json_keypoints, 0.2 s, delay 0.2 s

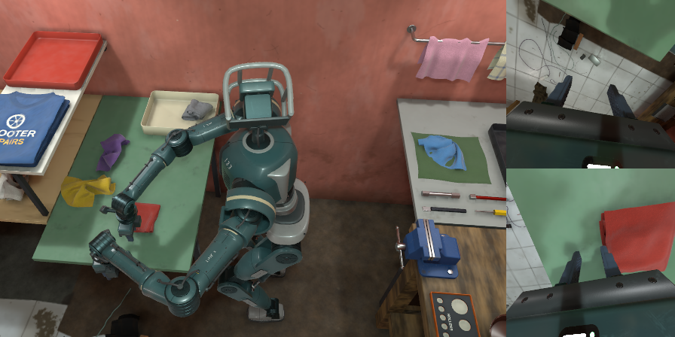R 500 151 838, 9 0 -100, 7 -100 1, 36. L 458 362 942, 0 0 -100, -98 -18 0, 66. Base. Camera -42 918 2274, 6 -61 -79, -100 -8 -1
{"right": {"points": [488.6, 151.4, 957.2, 498.1, 178.9, 837.4, 501.9, 122.8, 838.0]}, "left": {"points": [457.4, 361.6, 1062.0, 415.5, 354.0, 941.9, 500.1, 369.1, 942.2]}, "base": [0.0, 0.0, 0.000]}

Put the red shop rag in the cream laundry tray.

{"right": {"points": [463.6, 153.4, 999.9, 475.6, 181.8, 880.0, 487.0, 122.7, 882.3]}, "left": {"points": [457.4, 361.5, 1062.1, 415.4, 353.9, 942.0, 500.1, 369.0, 942.2]}, "base": [-0.2, -0.1, 0.000]}
